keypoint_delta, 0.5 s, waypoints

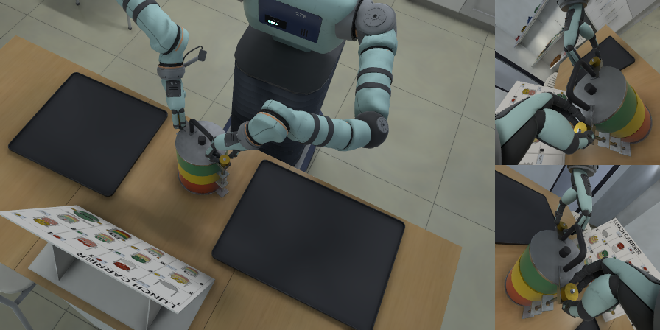R -98 942 665, 0 100 0, 8 0 -100, 22, tips 12 23 104, 21 59 106, 6 56 105. L 21 941 554, 0 100 -1, 100 0 0, 20, tips 19 -25 104, 19 -57 105, 5 -60 105. Base. Camera 1125, 7 87 49, 100 -8 0

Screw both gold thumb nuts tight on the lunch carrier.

R502500500499500505500500496t500497500i500501500m500503500 L499500497505500500496500501t496501500i500500500m500500500 B500500500
